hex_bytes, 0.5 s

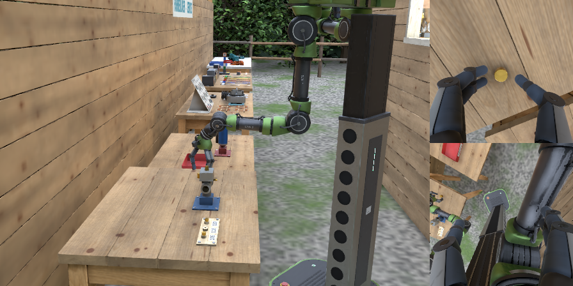R 556 -37 2306, -4 100 1, 86 3 51, 126, tips 0 -75 146, 12 74 147, -12 74 147. L -61 648 1922, -11 98 -16, -81 0 58, 47, tips 0 32 145, 12 -31 147, -12 -32 147. Base. Camera 1544, 0 27 96, 100 -1 0

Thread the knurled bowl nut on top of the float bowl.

8008008008008008000008008008008008008008008008007CF8018E6800800800BA38007EE7FB80080E7FB8008167F7800800800
